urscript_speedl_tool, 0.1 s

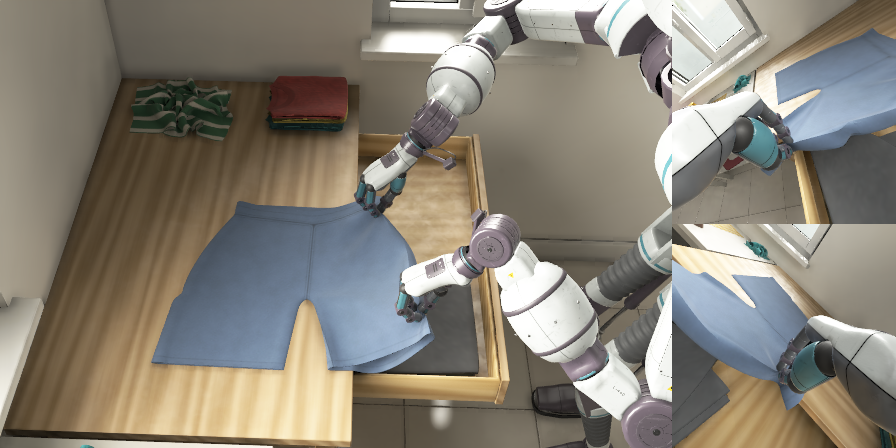R 114 1417 1347, -7 100 -2, -94 -7 -33, 0, tips 20 53 151, 29 67 154, 6 68 153. L 185 1361 1009, -1 100 0, 99 1 13, 0, tips 24 -52 151, 34 -69 154, 6 -66 152. Base. Camera 1618, 1 74 67, 100 -1 0

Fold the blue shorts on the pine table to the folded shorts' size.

speedl(in_tool([0.039, -0.103, -0.028, 0.02, -0.02, 0.07]), a=5) # right
rq_move(255) # right
set_thumb([0.000, 0.000, 0.000]) # right
set_index([0.000, 0.000, 0.000]) # right
set_middle([0.000, 0.000, 0.000]) # right
speedl(in_tool([-0.019, 0.070, -0.047, 0.00, 0.00, 0.00]), a=5) # left
rq_move(254) # left
set_thumb([0.000, 0.000, 0.000]) # left
set_index([0.000, 0.000, 0.000]) # left
set_middle([0.000, 0.000, 0.000]) # left
set_base([0.000, 0.000, 0.00])
